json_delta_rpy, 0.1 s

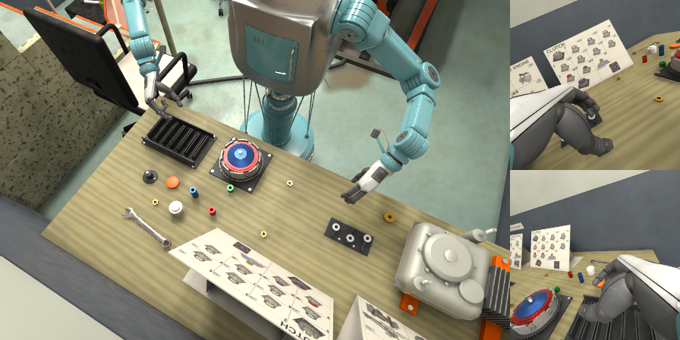R 477 -194 176, 0 79 -62, 100 0 0, 28, tips 15 17 124, 15 76 125, 6 43 74. L 434 437 103, 8 -33 -94, -99 7 -11, 57, tips 15 -10 124, 24 -82 125, 6 -82 125. Base. Camera 897 343 977, -39 -21 -90, -47 88 -1

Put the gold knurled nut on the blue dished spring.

{"left": {"position": {"x": -3.1, "y": 21.6, "z": -4.9}, "rotation": {"roll": 2.4, "pitch": -0.3, "yaw": -0.2}, "grip": 0.57}}
